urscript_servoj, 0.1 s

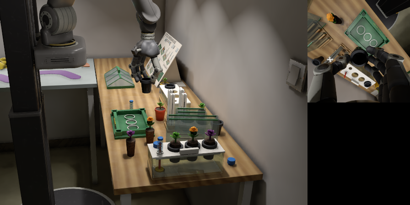R joints 47 26 45 135 -45 36 -111, 424 -32 244, -1 1 -100, -63 78 1, 51, tips 0 -36 176, 30 29 177, 0 38 178, -30 30 177. Torso joints 899. Base. Camera 132 -1495 734, 20 90 -38, 98 -21 2
servoj([0.8131, 0.4495, 0.7865, 2.3633, -0.7820, 0.6356, -1.9457])
rq_move(170)
set_thumb([0.000, -0.036, 0.176])
set_index([0.030, 0.029, 0.177])
set_middle([0.000, 0.038, 0.178])
set_ring([-0.030, 0.030, 0.177])
set_torso([0.899])
set_base([0.000, 0.000, 0.0000])

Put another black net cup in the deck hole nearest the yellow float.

servoj([0.6956, 0.5150, 0.7775, 2.2441, -0.8055, 0.7140, -1.9198])
rq_move(195)
set_thumb([0.000, -0.030, 0.174])
set_middle([0.000, 0.027, 0.176])
set_base([0.000, 0.000, -0.0002])
